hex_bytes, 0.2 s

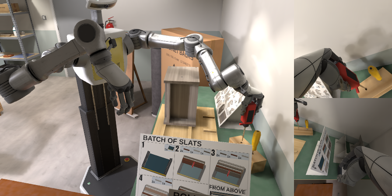R -97 323 590, -12 98 13, 78 17 -60, 24, tips 15 30 134, 24 70 136, 7 71 135, -12 72 131. L 479 521 853, 7 99 7, -98 8 -19, 35, tips 12 -10 136, 26 -60 136, 8 -63 138, -12 -53 132. Base. Camera 1509, -1 45 89, 100 3 0

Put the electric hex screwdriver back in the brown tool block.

800800800800800800C568008008008008008008008008008008008008078017FB800800800CD38008008007FE7FB80C7FE8287E7800800800800800800
